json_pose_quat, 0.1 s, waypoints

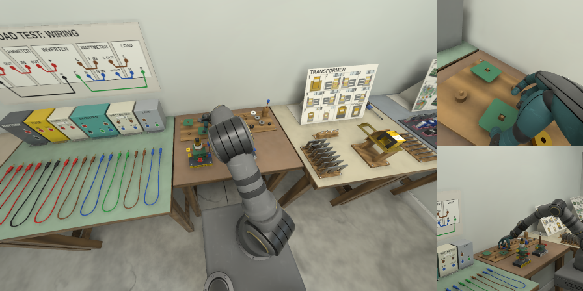R 595 134 43, 1 39 -92, 100 -1 0, 39, tips 13 4 97, 13 75 98, 5 36 62. Base. Head -10 52. Camera 14 146 613, 61 -11 -79, -17 -99 0
{"arm": {"position": [0.595, 0.134, 0.043], "rotation": [0.139, -0.697, -0.689, -0.143], "gripper": 0.039, "thumb": [0.013, 0.004, 0.097], "index": [0.013, 0.075, 0.098], "middle": [0.005, 0.036, 0.062]}, "base": [0.000, 0.000, 0.000], "head": [-0.173, 0.909]}

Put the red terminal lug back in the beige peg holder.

{"arm": {"position": [0.595, 0.135, 0.053], "rotation": [0.142, -0.695, -0.691, -0.140], "gripper": 0.040, "middle": [0.005, 0.037, 0.061]}}
